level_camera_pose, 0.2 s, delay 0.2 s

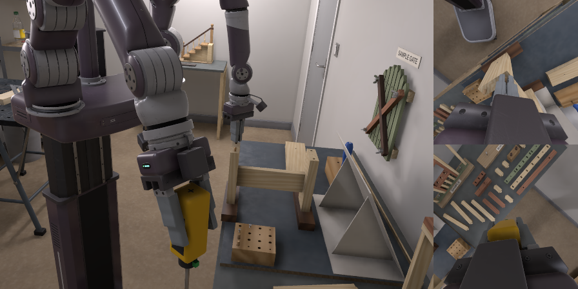R -14 324 432, 28 92 -27, -69 0 -72, 46. L 94 478 1143, 1 100 0, 78 0 62, 6. Base. Camera 1572, 2 41 91, 100 -6 0
R496581358528592473431500428046 L523619536501600500578500562006 B500500500

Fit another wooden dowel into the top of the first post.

R497581358528592473431500428036 L523619536501600500578500562021
